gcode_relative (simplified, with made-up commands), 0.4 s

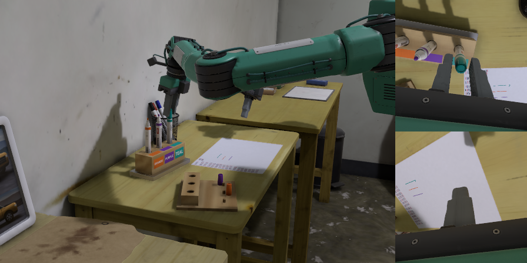R 658 -114 103, 0 43 -90, 0 -90 -43, 0. L 714 269 178, 21 1 -98, 8 -100 0, 24. Camera -248 1451 550, 56 -78 -28, -81 -59 2

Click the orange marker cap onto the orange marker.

T1 G91 G1 X0.2 Y0.0 Z-0.8 A0.0 B0.0 C0.0 S0.4
T2 G91 G1 X0.3 Y-0.2 Z2.7 A0.0 B0.0 C0.0 S26.5
